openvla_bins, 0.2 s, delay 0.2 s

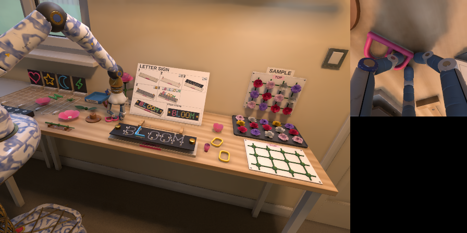R -311 1 1057, -8 87 48, 93 -11 35, 20, tips 0 -18 147, 16 9 147, -15 9 147. Base. Camera 550, 8 -87 -48

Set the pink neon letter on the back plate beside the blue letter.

128 128 128 128 128 128 0 128 130 128 126 127 128 130 127 128 128 128 128
